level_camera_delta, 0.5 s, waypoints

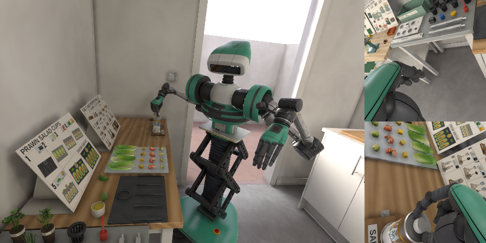R -146 446 1395, 0 100 0, -50 0 -87, 5, tips -1 32 124, 31 61 125, 6 44 72, -10 41 63, -21 40 58. L 331 333 624, 0 100 0, 68 0 73, 96, tips 15 12 123, 21 -106 124, 4 -106 125, -13 -107 122, -28 -104 102. Base. Camera 1397, 3 33 94, 100 -10 0

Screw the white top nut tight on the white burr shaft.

R500500500500500500495t510507499i494492499m500500500r500500499l500500500 B500500500
